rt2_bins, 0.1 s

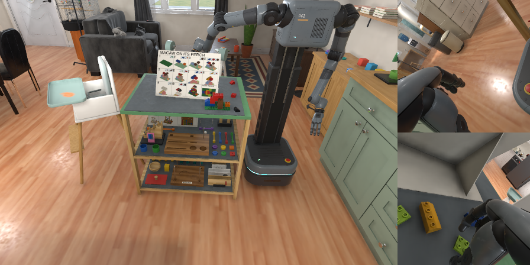R -179 -698 862, 0 1 -100, 67 -74 -1, 27, tips 17 16 124, 26 76 125, 6 44 75, -13 40 67. L 112 260 535, 20 14 -97, -85 52 -9, 96, tips 17 13 122, 29 -106 123, 6 -107 125, -18 -107 121. Base. Camera 1532 -633 1520, -81 1 -59, -1 100 2

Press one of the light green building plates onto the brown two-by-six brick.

0 128 124 128 128 128 121 183 128 128 128 128 128 128 128 128 128 128 128 128 128 128 128 128 128 128 0 128 128 128 128 128 128 128 128 128 128 128 128 128 128 128
